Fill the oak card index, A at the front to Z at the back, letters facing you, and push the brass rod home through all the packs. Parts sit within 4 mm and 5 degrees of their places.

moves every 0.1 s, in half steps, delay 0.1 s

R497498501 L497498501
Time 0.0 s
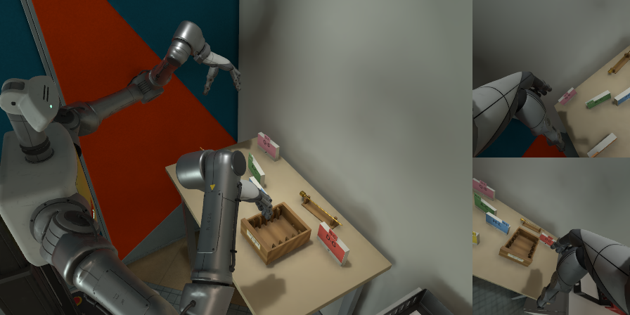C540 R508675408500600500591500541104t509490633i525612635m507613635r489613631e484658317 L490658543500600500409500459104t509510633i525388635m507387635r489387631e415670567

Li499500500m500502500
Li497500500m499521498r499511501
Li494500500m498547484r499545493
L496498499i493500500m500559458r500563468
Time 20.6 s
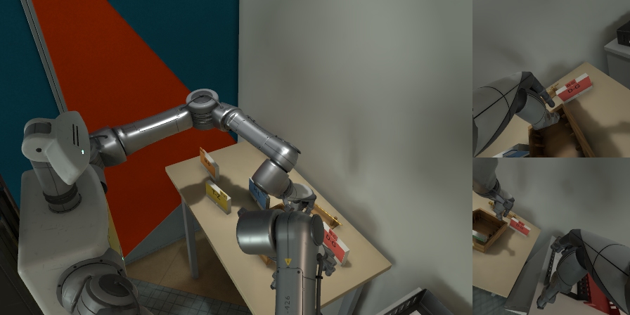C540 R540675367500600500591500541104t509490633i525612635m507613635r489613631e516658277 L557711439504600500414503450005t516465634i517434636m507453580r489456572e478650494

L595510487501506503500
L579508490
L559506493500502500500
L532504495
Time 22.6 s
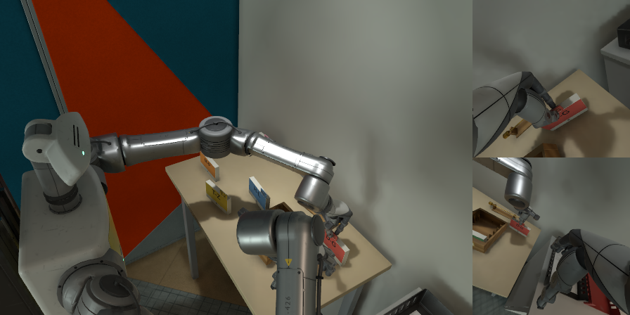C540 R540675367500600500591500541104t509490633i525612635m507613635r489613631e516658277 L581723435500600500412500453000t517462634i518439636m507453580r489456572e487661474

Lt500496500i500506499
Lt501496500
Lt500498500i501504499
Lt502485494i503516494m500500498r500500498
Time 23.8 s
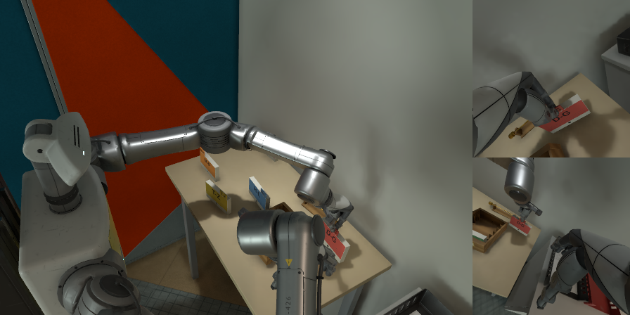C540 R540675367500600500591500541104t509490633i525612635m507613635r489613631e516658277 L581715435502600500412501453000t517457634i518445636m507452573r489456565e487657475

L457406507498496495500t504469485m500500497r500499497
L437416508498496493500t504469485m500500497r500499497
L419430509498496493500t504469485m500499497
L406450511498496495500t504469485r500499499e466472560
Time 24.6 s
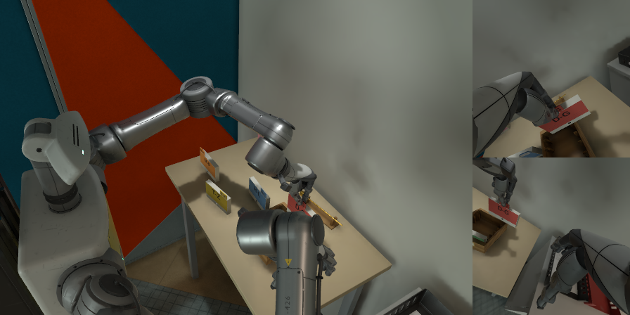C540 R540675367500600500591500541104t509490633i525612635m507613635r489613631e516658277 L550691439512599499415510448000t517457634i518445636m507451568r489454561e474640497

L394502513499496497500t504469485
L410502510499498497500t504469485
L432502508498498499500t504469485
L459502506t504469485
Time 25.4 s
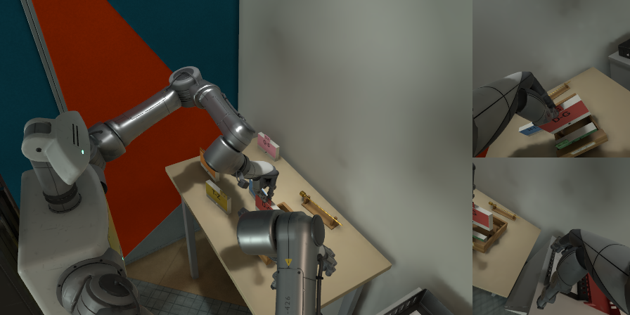C540 R540675367500600500591500541104t509490633i525612635m507613635r489613631e516658277 L528691441515599498417512446000t517457634i518445636m507451568r489454561e464637508

L496504500501498498500t504469485
L496512500501496498500t504469485
L497524503499494497500t504469485
L499532504t504469485
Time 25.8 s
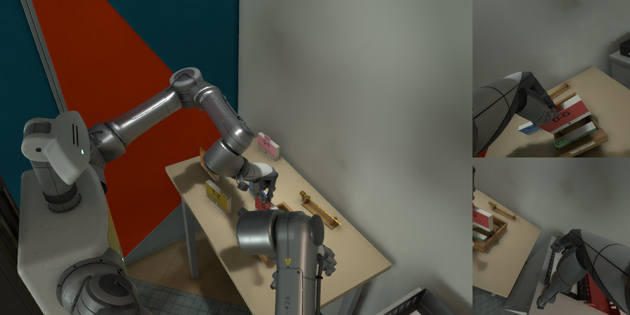C540 R540675367500600500591500541104t509490633i525612635m507613635r489613631e516658277 L527693441516599498418512444000t517457634i518445636m507451568r489454561e465638508

L497540503501498498500t504469485
L495544502t504469485
L494542504t504469485
L493534508t504469485
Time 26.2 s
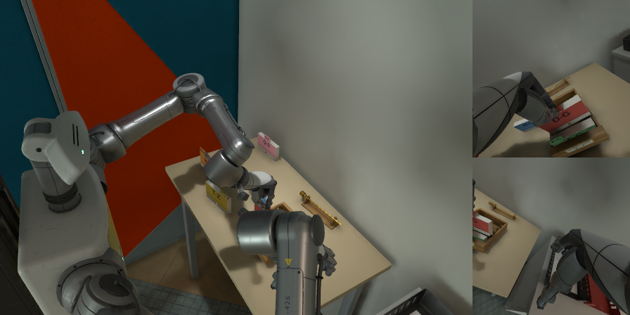C540 R540675367500600500591500541104t509490633i525612635m507613635r489613631e516658277 L527702442517599499419513443000t517457634i518445636m507451568r489454561e466642508

L492528510t504469485
L493526508t504469485
L497528501506500502500t504469485
L504530491510500506500t504469485
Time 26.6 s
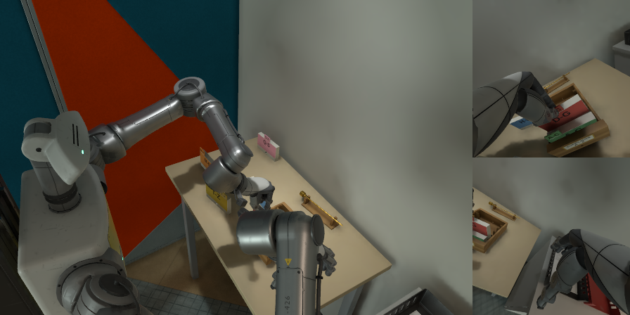C540 R540675367500600500591500541104t509490633i525612635m507613635r489613631e516658277 L526709443517599499419513443000t517457634i518445636m507451568r489454561e466646509

L505532487512498507500t504469485
L504532489510498506500t504469485
L502528494507500505500t504469485
L498522499t503472487i506530484
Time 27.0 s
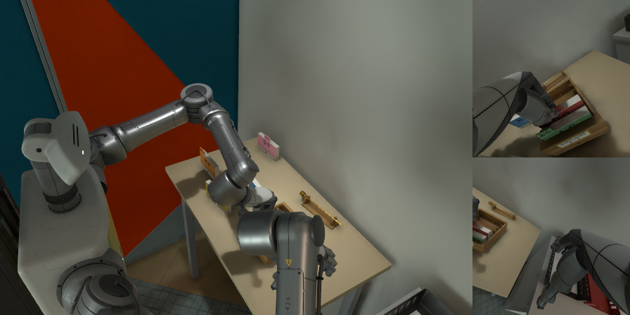C540 R540675367500600500591500541104t509490633i525612635m507613635r489613631e516658277 L528716441512599507419514443000t517457634i518445636m507451568r489454561e471649503

L497512501t501487495i502514494
L498504499t500501500i500499500
L498500499
hold
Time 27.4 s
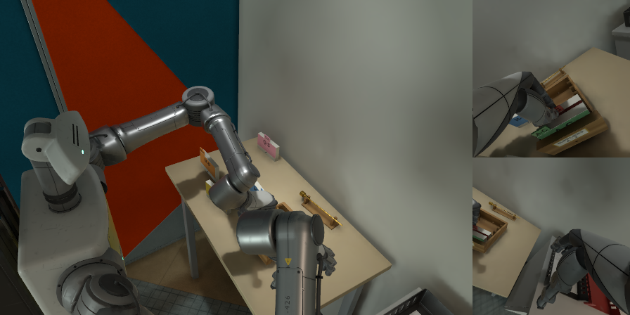C540 R540675367500600500591500541104t509490633i525612635m507613635r489613631e516658277 L528719441511599507418514444000t517459634i518443636m507451568r489454561e472651502

Lt500501500i500500499
Lt500502500i500499500
Lt499506500i499494500m500500502r500501502
Lt499508500i499490499m500499504r500502505
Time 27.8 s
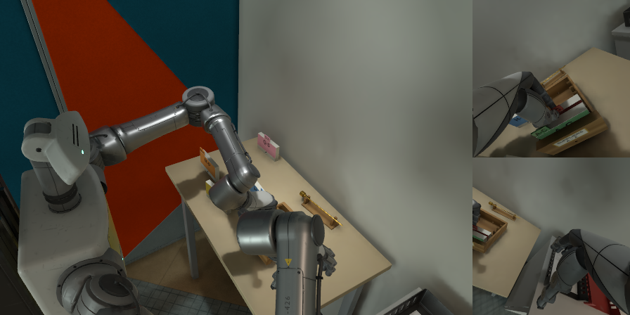C540 R540675367500600500591500541104t509490633i525612635m507613635r489613631e516658277 L528719441511599507418514444000t517461634i518442636m507451568r489454561e472651502

Lt499505500i499492499m500500505r500501506
Lt500501500m500502508r500501506
L497484501i499499501m500502506r500501505
L497464503i500500501m500500503r500501504
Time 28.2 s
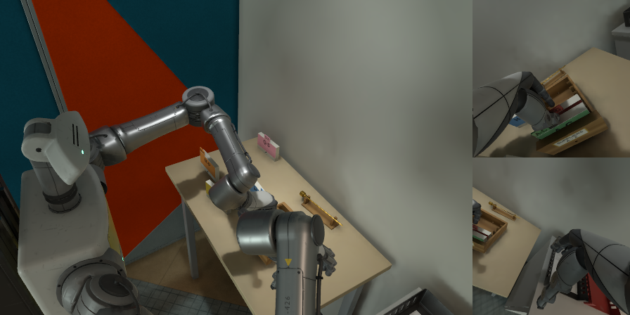C540 R540675367500600500591500541104t509490633i525612635m507613635r489613631e516658277 L528719441511599507418514444007t516466634i517433635m507453575r489455568e472651502

L497448518500502500500m500500502
L496442537499504504500m500500502r500500502
L496462567498506506500
L495492590497508507500m500500502
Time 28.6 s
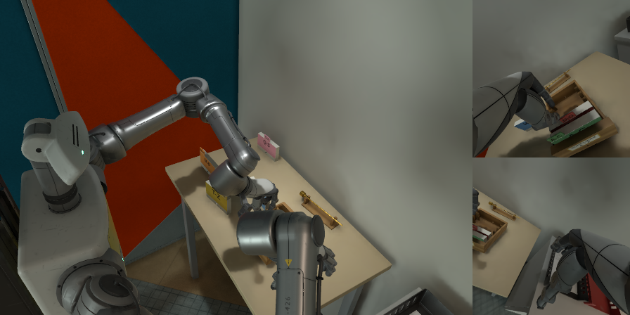C540 R540675367500600500591500541104t509490633i525612635m507613635r489613631e516658277 L528709446510599507417512445006t516465634i517433636m507453579r489456571e468645506

L497514602495508509500
L499518603495510509500
L498516600495510507500
L497514597495508507500
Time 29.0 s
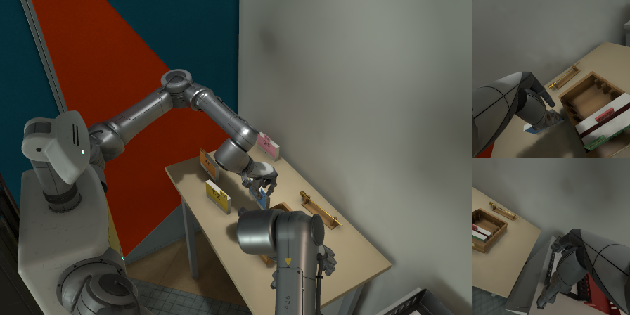C540 R540675367500600500591500541104t509490633i525612635m507613635r489613631e516658277 L527711467504600503413505451006t516465634i517433636m507453580r489456572e454645520

L497512580496506505500
L497510559497504503500
L498504533499504502500
hold
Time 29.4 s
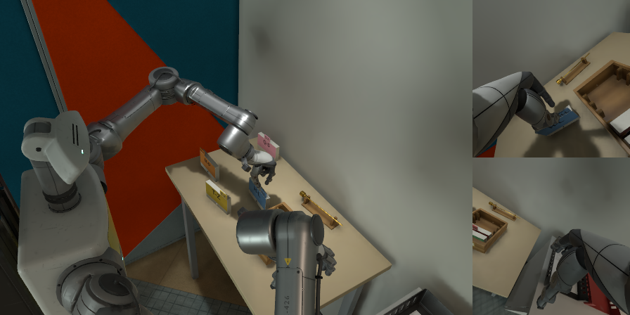C540 R540675367500600500591500541104t509490633i525612635m507613635r489613631e516658276 L527714482501600500411501454006t516465634i517433636m507453580r489456572e441647529

L497498501500500500500
hold
hold
L498514499
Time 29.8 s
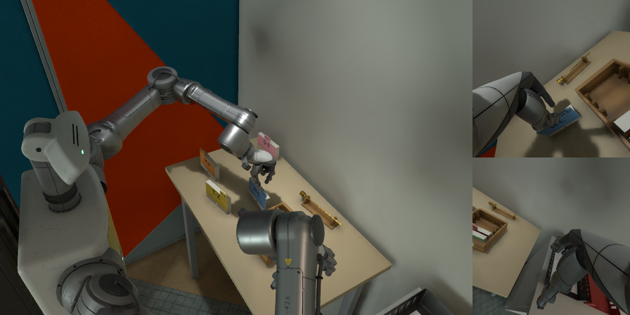C540 R540675367500600500591500541104t509490633i525612635m507613635r489613631e516658277 L527714483500600500411500455006t516465634i517433636m507453580r489456572e440647529

L499532497
L498540499
L498538499
L496524499
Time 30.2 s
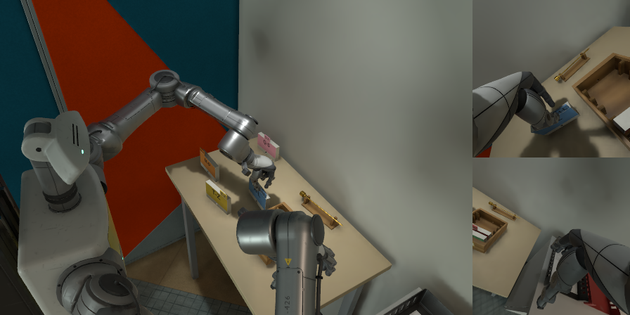C540 R540675367500600500591500541104t509490633i525612635m507613635r489613631e516658277 L527721483500600500411500455006t516465634i517433636m507453580r489456572e441650529

hold
hold
Li500502500
Lt500497501i500505500
Li500506500
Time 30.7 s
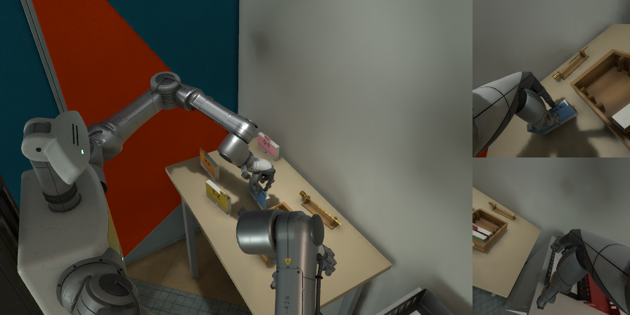C540 R540675367500600500591500541104t509490633i525612635m507613635r489613631e516658277 L527723482500600500411500455006t516465634i517434636m507453580r489456572e442652529

Lt501496500i501506500
Lt501494500i501506500
Lt501494500i501506500
hold
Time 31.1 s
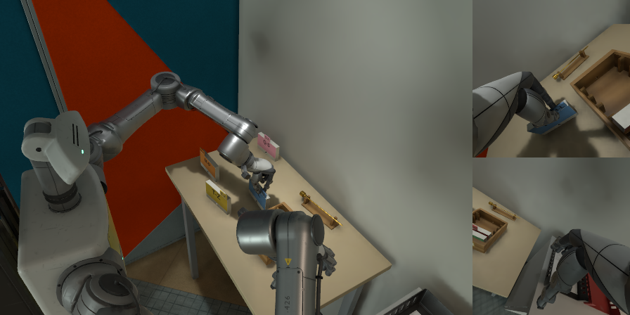C540 R540675367500600500591500541104t509490633i525612635m507613635r489613631e516658277 L527723482500600500411500455000t517461634i518440636m507453580r489456572e442652529

Lt500497499i500505499
Lt502484494i503516494m500500498r500500498
Lt503472487i505527487m500500496r500500497
Lt504466483i506533482
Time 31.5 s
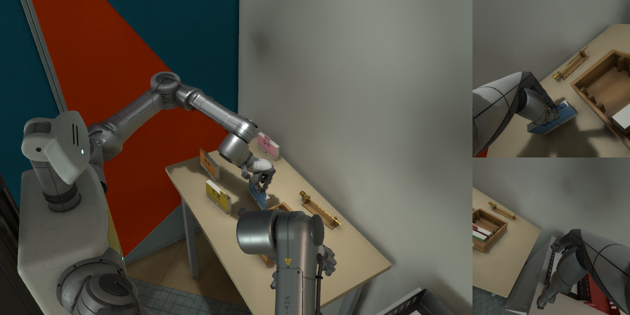C540 R540675367500600500591500541104t509490633i525612635m507613635r489613631e516658277 L527723482500600500411500455000t517458635i518444636m507453580r489456571e442652529

Lt504468484m500500497r500500497
L498482499t504467484i506533482m500500497r500500497
L498464499t504467484m500500497r500500497
L500436496499498497500t504467484m500500497r500499497
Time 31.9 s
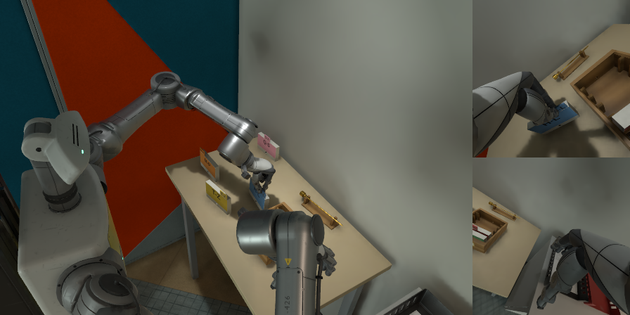C540 R540675367500600500591500541104t509490633i525612635m507613635r489613631e516658277 L527722482500600500411500455000t517457634i518445636m507453575r489456567e441651529

L500412489500496496500t504467484m500500497r500499497
L502400473501496496500t504467484m500500497r500499497
L507400455502496494500t504467484m500500497r500499497
L513414434502494494500t504467484m500500497r500499497
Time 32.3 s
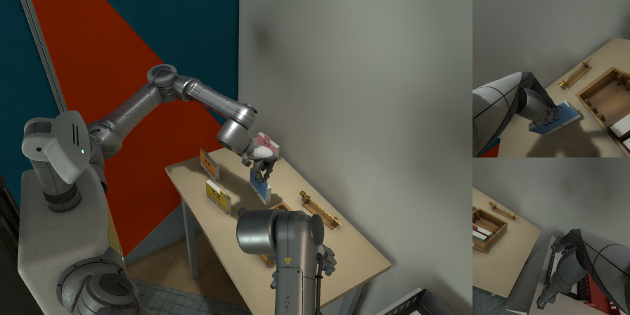C540 R540675367500600500591500541104t509490633i525612635m507613635r489613631e516658277 L527706480503600500412502453000t517457634i518445636m507453571r489455563e441644528

L517432418503494493500t504467484m500499498
L519456407501494492500t504467484m500499498r500499499
L520472398500494494500t504467484m500499499
L522486395500494494500t504467484
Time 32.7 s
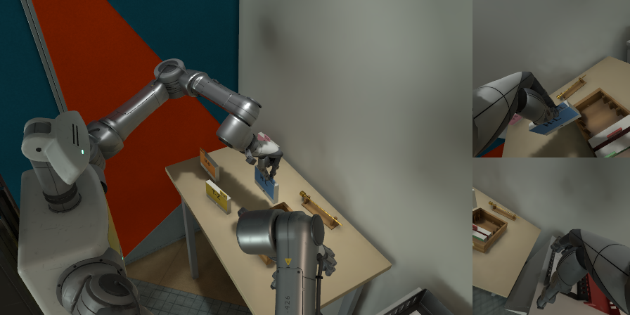C540 R540675367500600500591500541104t509490633i525612635m507613635r489613631e516658277 L531691464508600502414508449000t517457634i518445636m507452568r489454561e452636519

L521494397503496493500t504467484
L516500414502498494500t504467484
L509500437500498496500t504467484
L504500467t504467484
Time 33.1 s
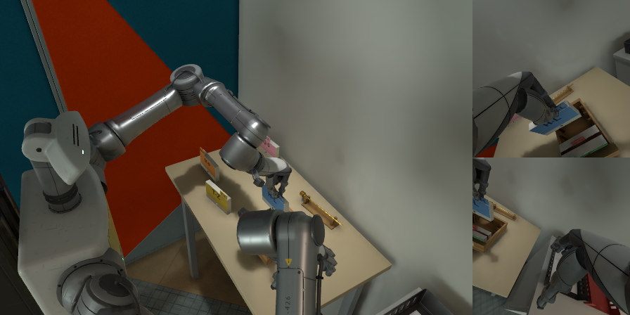C540 R540675367500600500591500541104t509490633i525612635m507613635r489613631e516658277 L536690442512599503416512447000t517457634i518445636m507452568r489453560e467634504

L500498489501500498500t504467484
Lt504467484
Lt504467484
Lt504467484
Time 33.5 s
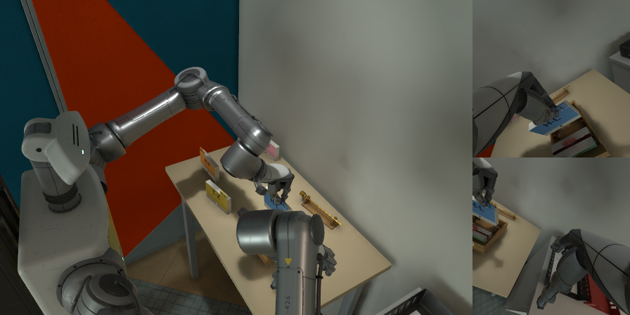C540 R540675367500600500591500541104t509490633i525612635m507613635r489613631e516658277 L537690438513599503417513446000t517457634i518445636m507452568r489453560e470634500

L497504501497498503500t504467483
L497514503494494504500t504467483
L499526504493494506500t504467484
L499534504496494505500t504467484
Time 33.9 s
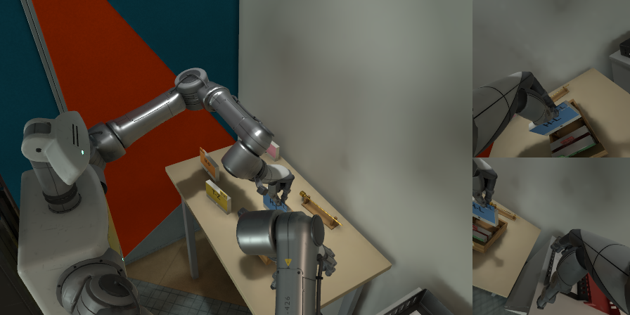C540 R540675367500600500591500541104t509490633i525612635m507613635r489613631e516658277 L537692438511599501418510444000t517457634i518445636m507452568r489453560e470635500

L497540503t504468484
L495544502t504467484
L493540506t504467484
L493534508t504467484
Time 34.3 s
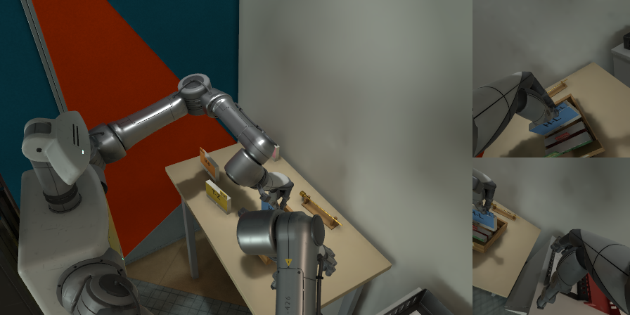C540 R540675367500600500591500541104t509490633i525612635m507613635r489613631e516658277 L537701438509600500419507442000t517457634i518445636m507452568r489453560e472640500

L492528510500500500500t504467484
L493526508t504467484
L498530499505500504500t504467484
L504534491512500507500t504467484
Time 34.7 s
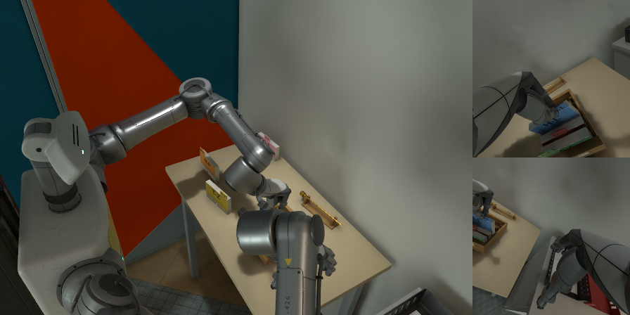C540 R540675367500600500591500541104t509490633i525612635m507613635r489613631e516658277 L536708440509600500419507442000t517457634i518445636m507452568r489453560e471644502

L505536487514500508500t504467484
L504534489510500506500t504467484
L502528494505500504500t504467484
L498522499t503472487i505529486
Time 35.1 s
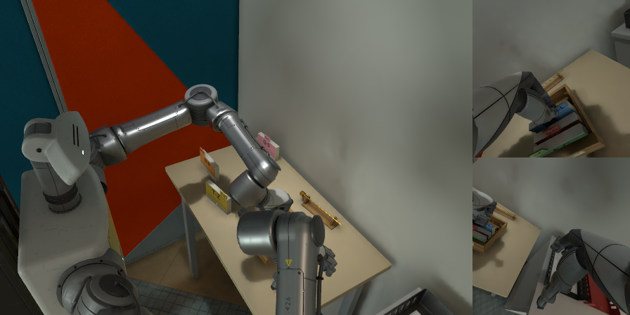C540 R540675367500600500591500541104t509490633i525612635m507613635r489613631e516658277 L538715438504600508419507443000t517457634i518445636m507452568r489453560e476646495

L497512501502500501500t501488496i502513496
L498504499t500501500i499500500
L498500499i500499500
hold
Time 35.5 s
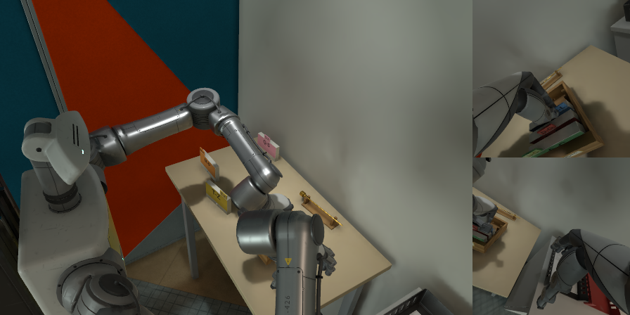C540 R540675367500600500591500541104t509490633i525612635m507613635r489613631e516658277 L538719438502600509418507443000t517458634i518444636m507452568r489453560e477648494

Lt500500499i500499500
Lt500501499i499495500
Lt499504499i498490499m500501502r500501502
Lt499507500i498482500m500501506r500501505
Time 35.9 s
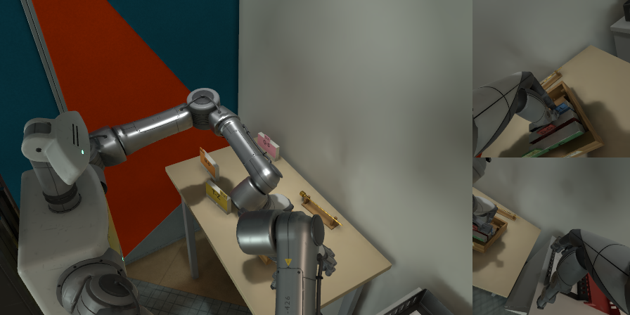C540 R540675367500600500591500541104t509490633i525612635m507613635r489613631e516658277 L538719438502600509418507443000t517461634i518444636m507452568r489453560e477648494

Lt499506500i498486499m500501506r500501506
Lt500502501i500496500r500501506
L497490501i500504500m500500502r500501505
L497470501t500498500m500500502r500502504
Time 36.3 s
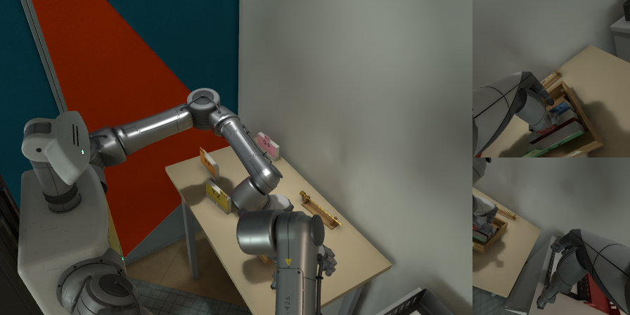C540 R540675367500600500591500541104t509490633i525612635m507613635r489613631e516658277 L538719438502600509418507443010t516467634i516429636m507453574r489455567e477648494

L492450510
L477440532498500499500m499500502r500501502
L459448555m499500502e456480558
L444474577497502501500m500500502e440492578
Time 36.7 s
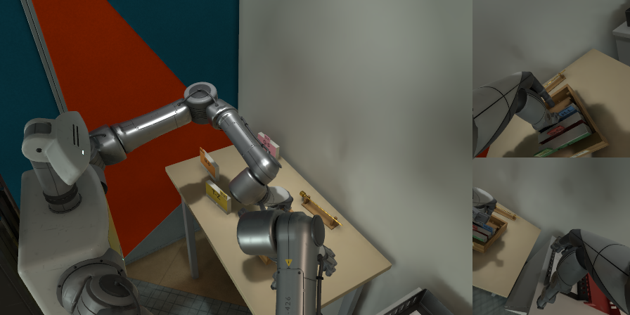C540 R540675367500600500591500541104t509490633i525612635m507613635r489613631e516658277 L536711440503600509418507443006t516465634i517433636m507453576r489457571e474643497

L437498589m500500502
L435506595497500501500m500500502
L436506593497500501500m500500502
L434506592m500500502
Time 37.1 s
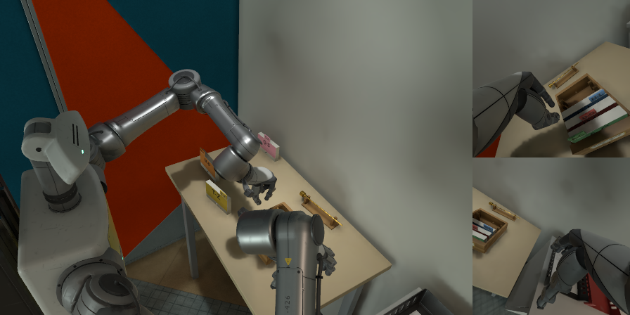C540 R540675367500600500591500541104t509490633i525612635m507613635r489613631e516658277 L524708458503600507418506443005t516465634i517433636m507453578r489457571e460641514

L434506592497502503500
L435506595
L435506595
L436506593497500501500
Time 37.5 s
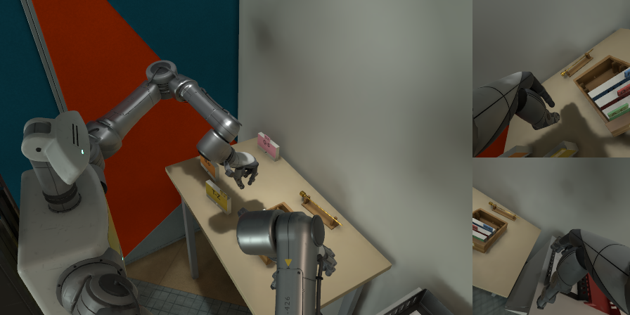C540 R540675367500600500591500541104t509490633i525612635m507613635r489613631e516658276 L511710477502600505417504444005t516465634i517434636m507453580r489457571e438641529

L436506593
L434506592497500501500
L434506592497500501500
L437506591497502501500
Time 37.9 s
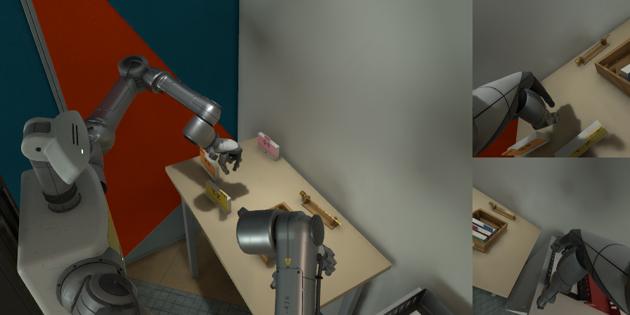C540 R540675367500600500591500541104t509490633i525612635m507613635r489613631e516658276 L497711497502600503417503444005t516465634i517434636m507453580r489457571e412641538

L436506593
L436506593497500501500
L435506591497500501500
L437504591497500501500
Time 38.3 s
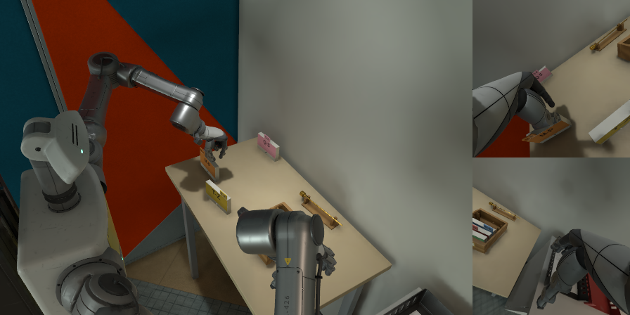C540 R540675367500600500591500541104t509490633i525612635m507613635r489613631e516658277 L484713517501600502417501445005t516465634i517434636m507453580r489457571e386639539

L442504583
L455504566498502499500
L468502543
L484500519500500500500
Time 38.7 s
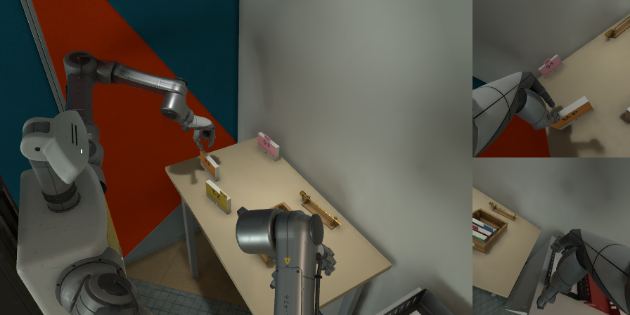C540 R540675367500600500591500541104t509490633i525612635m507613635r489613631e516658277 L472714534500600500416500446005t516465634i517434636m507453580r489457571e369637534

hold
hold
hold
hold
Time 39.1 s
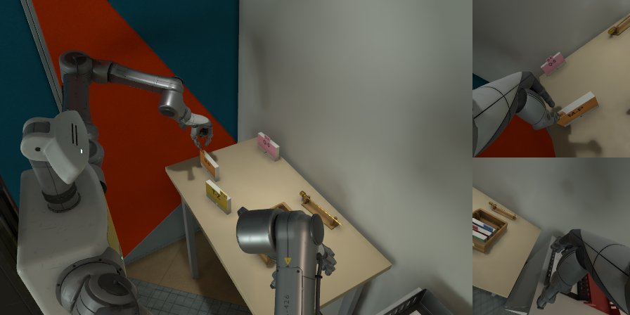C540 R540675367500600500591500541104t509490633i525612635m507613635r489613631e516658277 L470715537500600500416500446005t516465634i517434636m507453580r489457571e367636534

L499498497
L501498496
hold
hold
hold
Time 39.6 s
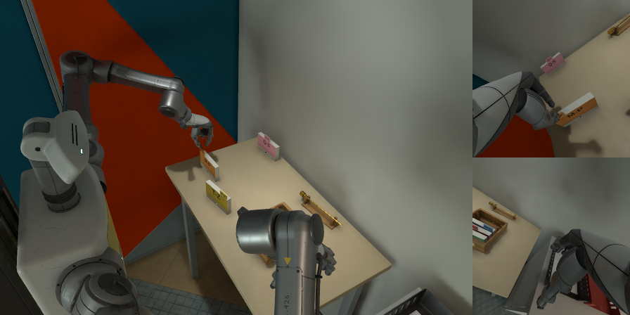C540 R540675367500600500591500541104t509490633i525612635m507613635r489613631e516658277 L471715536500600500416500446005t516465634i517434636m507453580r489457571e367636534

L498516499
L498534499
L498542499
L498534499
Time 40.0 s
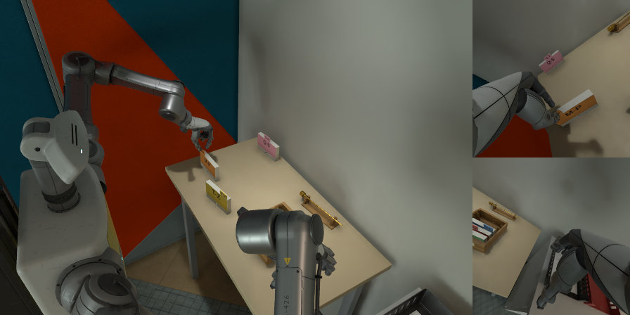C540 R540675367500600500591500541104t509490633i525612635m507613635r489613631e516658277 L471719536500600500416500446005t516465634i517434636m507453580r489457571e368637534

L498520499
hold
hold
Lt500499500i500502500
Lt501496500i501505500
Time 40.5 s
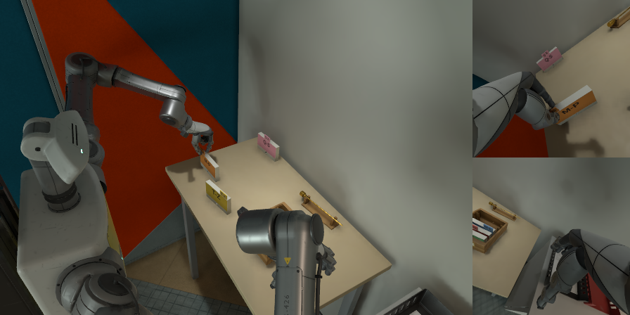C540 R540675367500600500591500541104t509490633i525612635m507613635r489613631e516658277 L471723536500600500416500446005t516465634i517434636m507453580r489457571e370638535

Li501506500
Lt501496500i501506500
Lt500497500i500506500
Lt500497501i500506500
